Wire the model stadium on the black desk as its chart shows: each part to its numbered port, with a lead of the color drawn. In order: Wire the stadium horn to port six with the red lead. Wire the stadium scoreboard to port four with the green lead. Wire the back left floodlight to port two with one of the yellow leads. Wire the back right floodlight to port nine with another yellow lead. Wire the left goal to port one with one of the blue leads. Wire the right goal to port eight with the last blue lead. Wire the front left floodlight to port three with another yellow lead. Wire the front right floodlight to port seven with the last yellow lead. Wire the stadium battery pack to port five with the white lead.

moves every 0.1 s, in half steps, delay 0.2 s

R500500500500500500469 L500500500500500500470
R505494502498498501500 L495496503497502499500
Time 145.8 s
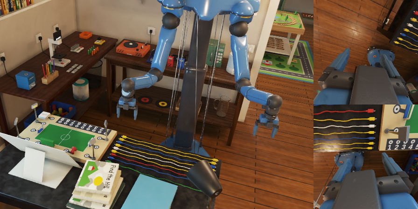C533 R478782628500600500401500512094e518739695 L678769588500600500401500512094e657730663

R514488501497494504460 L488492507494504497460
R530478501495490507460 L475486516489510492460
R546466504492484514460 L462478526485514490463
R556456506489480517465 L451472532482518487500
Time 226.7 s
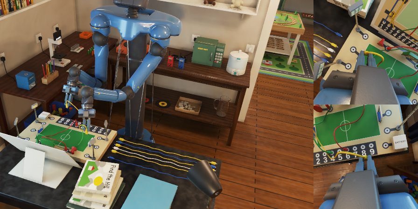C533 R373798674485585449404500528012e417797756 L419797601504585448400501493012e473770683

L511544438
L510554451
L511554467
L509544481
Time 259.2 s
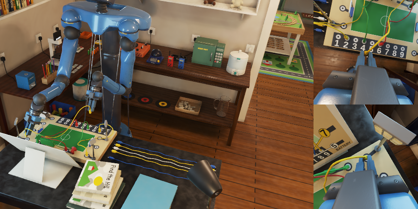C533 R325814612469585457419500559012e355775716 L414798662485585449404500528012e465797739

hold
R500504500
R500510500500502500500
R500512500
R500514500
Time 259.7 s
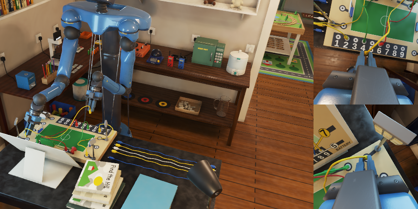C533 R325815612469585457419500559012e356775716 L414798662485585449404500528012e465797739

R501516502
R501516502
R500516500
R500520500
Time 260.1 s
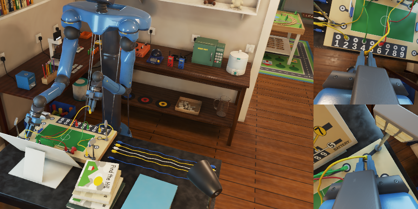C533 R325818612469585458420500560012e356775716 L414798662485585449404500528012e465797739

R500524500
R500526500
R500526500
hold
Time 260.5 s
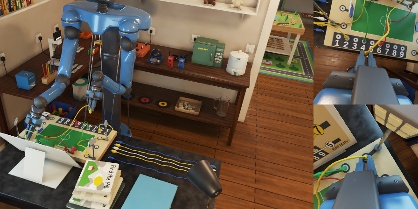C533 R325819612468584457420500560012e356776716 L415797662485585449404500528012e465797739

hold
hold
R500512500
R500506500
R500500500
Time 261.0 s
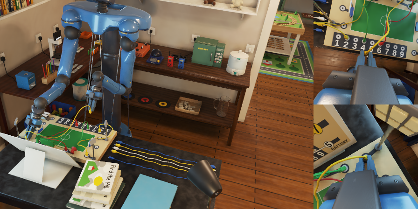C533 R325820612468584457420500560012e356776716 L415797662485585449404500528012e465797739

R502496499
R502494499
L501498502
hold
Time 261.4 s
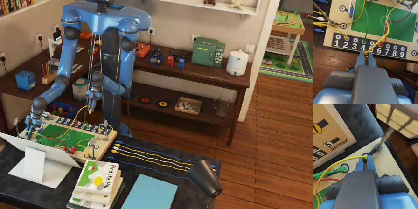C533 R325820612469585458420500560012e356776716 L414798662485585449404500528012e465797739

hold
R502494499500500500510
hold
hold
hold
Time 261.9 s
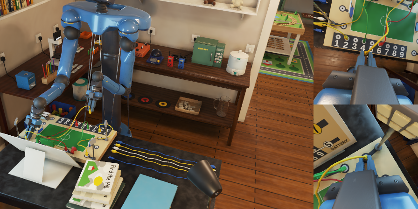C533 R325820612469586459420500560012e356775716 L414798662485585449404500528012e465797739

R501500504
hold
hold
R501494504
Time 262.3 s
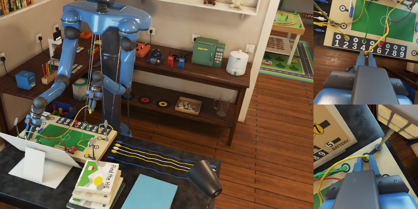C533 R325819612469585458420500559022e356775716 L415797662485585449404500528012e465797739

R505484509
R510468514
R515454521500500500506
R521446529
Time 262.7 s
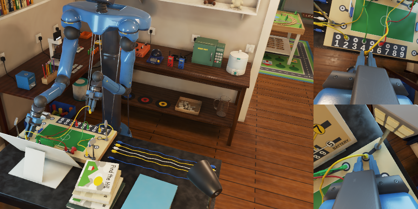C533 R326816614469585458420500560022e356776717 L414798662485585449404500528012e465797739

R527448536500500500513
R535452546
R540456555
R543460558501498502500
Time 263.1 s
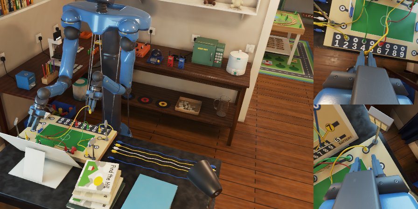C533 R332804622469585457420501559035e359780722 L414798662485585449404500528012e465797739

R542462563 L498498501
R535470569500496500500 L490500501
R526480573502492499500 L477500501
R519488578502490499500 L454500501
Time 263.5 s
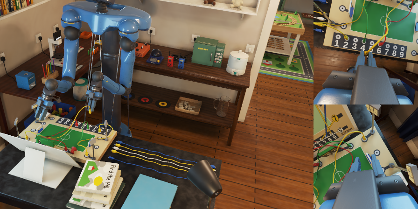C533 R341796636469585456418500558035e362786731 L414798662485585449404500528012e464797739

R514492581500490500500 L434500503
R511494584500490500500 L421500503
R511492584502488499500 L415500503
R511494584502488499500 L413500503
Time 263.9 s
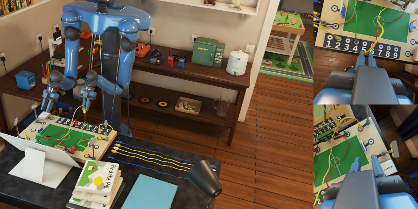C533 R345794653473585454414500551035e363792744 L400798662486585449404500528012e457796734

R508494583500490500500 L413500503501502502500
R501494579500490500500 L413500503
R489494572500490500500 L415502503
R464496561501490502500 L423510502
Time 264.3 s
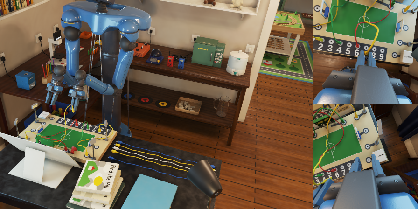C533 R346792671477585452410501544035e364796759 L381798663485585449404500528012e445793728

R442496551502490501500 L431522500
R432496544502490499500 L447540497
R429496540500490500500 L463554496
R429496540500490500500 L476554497
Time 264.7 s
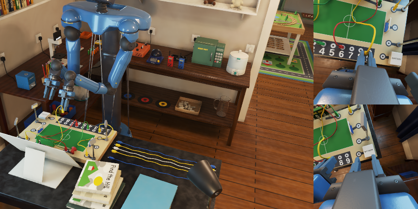C533 R335791683481585450407500536035e363797767 L366803663485585449404500528012e437790726

R434496539501490502500 L487544498
R450498528501494502500 L496528499
R470498518500496500500 L500516500
R486500508 L502508499
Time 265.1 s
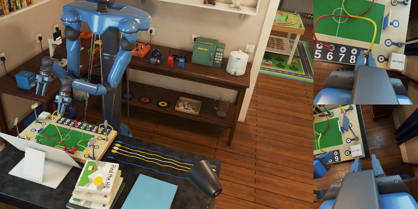C533 R321790691484585449404500530035e361797769 L362813662485585449404500528012e438790727

hold
R500500500
hold
hold
L500504500
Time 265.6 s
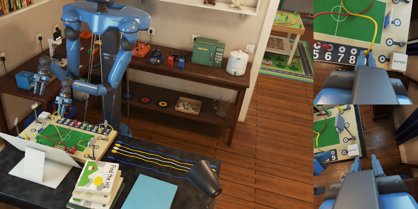C533 R319790692485585449404500529035e361797769 L362814662485585449404500528012e438791727

L500510500
L500512500
L498514501
L498516501
L500516500
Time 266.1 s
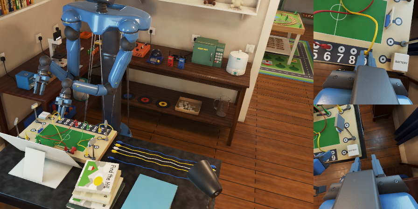C533 R319790692485585449404500529035e361797769 L362816662485585449404500528012e439791728

L500516500
L500520500
L500524500
L500526500
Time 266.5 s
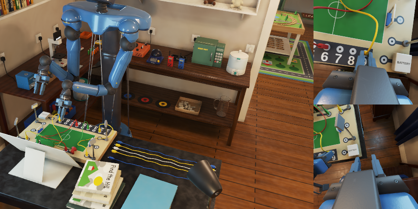C533 R320790692485585449404500529035e361797769 L362818662484584449404500528012e439791728

L500524500
hold
hold
L500512500
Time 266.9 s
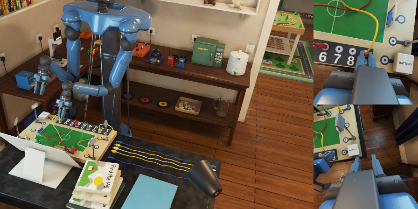C533 R320790692485585449404500529035e361797769 L362820662484584448404499528012e440791728

L500506500
L500502500
L501496502
L501496502502500499500
hold
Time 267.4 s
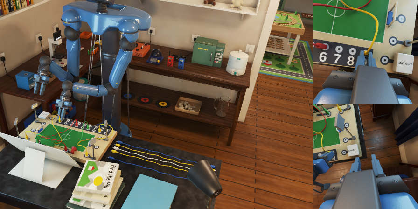C533 R319791692485585449404500529035e361797769 L362820662485585449404500528012e439791728

hold
L501496502500500500510
hold
hold
hold
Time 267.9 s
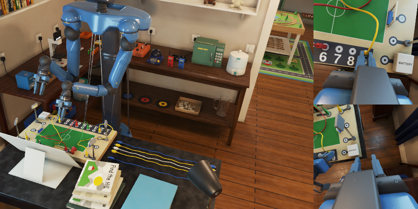C533 R319790692485585449404500529035e361797769 L362820662485585450404500528012e439791728

hold
L500500500
L501496502
L502488506
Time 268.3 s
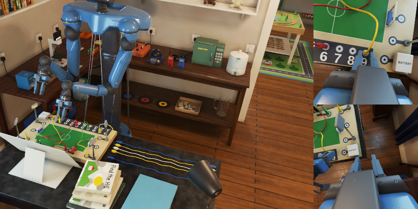C533 R319790692485585449404500529035e361797769 L362819662485585450404500528022e439791728

L503476511
L506464519
L511452524500500500507
L516446526
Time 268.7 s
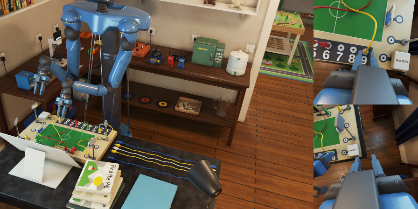C533 R319790692485585449404500529035e361797769 L363814665485585450404500528022e439791728

L527444525500500500513
L540442523498500501500
L548440521
L550442520498502501500
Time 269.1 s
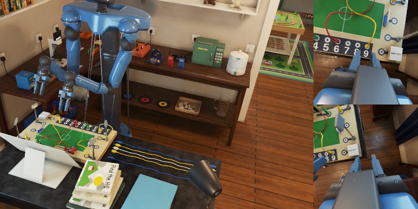C533 R319791692485585449404500529035e361797769 L369802670484585449404499529035e441792730

L544452516496502501500
L530468510
L516482506500500500500
hold
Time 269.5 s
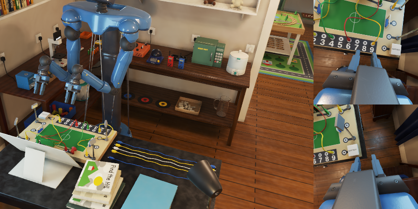C533 R319790692485585449404500529035e361797769 L378791674482583448405499530035e444793731

L502498499500500500500
hold
hold
L500500500 B500501500
B500505500
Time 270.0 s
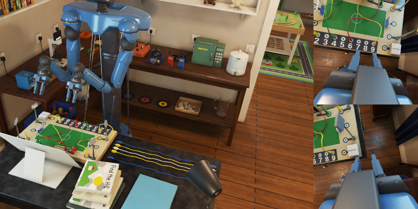C533 R319790692485585449404500529035e361797769 L379790674482583448405498530035e444793731

B500511500
B499518500
B499524500
B499529500
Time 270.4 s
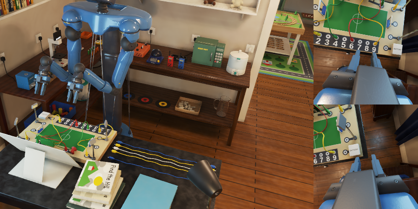C533 R323791691485585449404501529035e365797768 L382791673483583448405499530035e448793730

B499534500
B499539500
B499544501
B499549501
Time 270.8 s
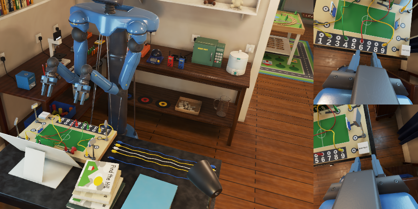C533 R338791687485585449404500529035e379797764 L397790669483583448405499530035e463793726

B499553500
B499556500
B498559500
B498561500
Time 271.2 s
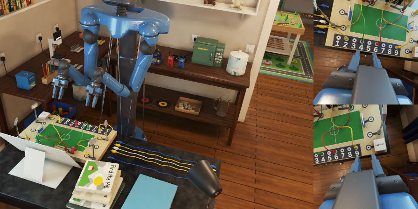C533 R360790681485585449404500529035e402797757 L420790663483583448405499530035e485793720

B498564501
B498565501
B498566500
B498567500
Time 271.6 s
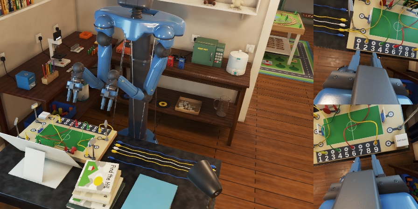C533 R387791673485585449404500528035e429797750 L447790656483583448404499530035e512793713

B498568501
B498566501
B499565500
B499563500
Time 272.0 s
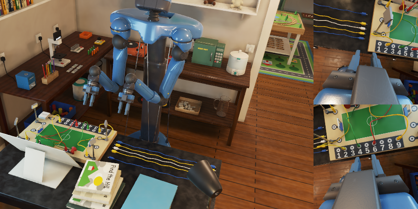C533 R416790666485585449404500528035e457797742 L476790648483583448404498529035e540793705

B498561501
B498559501
B499556500
B499552500
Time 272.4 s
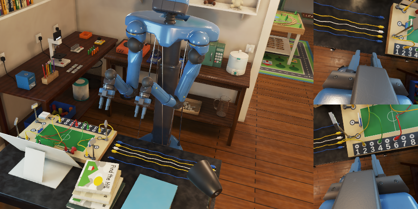C533 R442790658485585449404500528035e483797735 L502791641483583448404498529035e567793698

B498548500
B499543500
B499538500
B499533501
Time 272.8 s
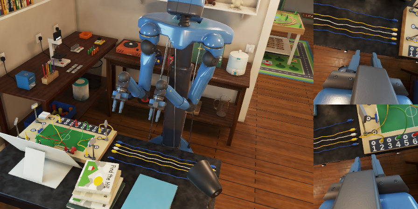C533 R463790653485585449404500528035e504797730 L523790635482583448404498529035e587793693

B499528501
B500523500
B500517500
B500511500
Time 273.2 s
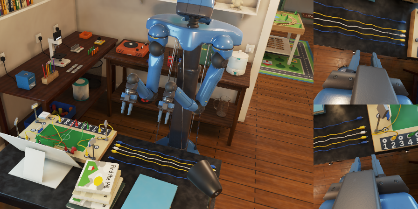C533 R476790649485585449404500528035e516797726 L535790632483583448404498529035e600793690

hold
hold
hold
hold
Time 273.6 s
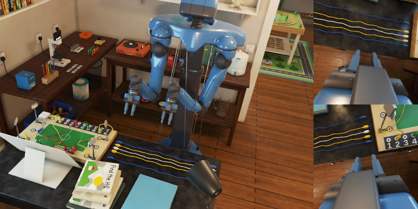C533 R478790648485585449404500528035e519797725 L538790631483583448404498529035e603793689

hold
hold
hold
hold
